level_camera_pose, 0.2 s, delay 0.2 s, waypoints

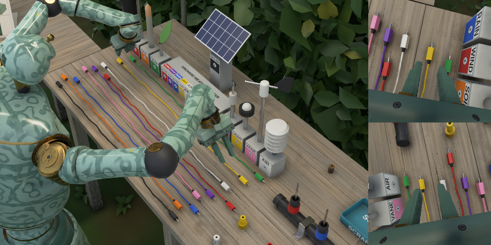R 87 1303 1153, 37 87 -32, -80 13 -58, 27. L -290 1353 1762, -27 89 38, 82 0 57, 27. Base. Camera 2279, -2 71 71, 100 3 0
R522826538537587468420513442027 L427838690473589538582500557027 B500500500

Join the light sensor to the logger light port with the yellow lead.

R523828539537587468420513442027 L427838690473589538582500558027
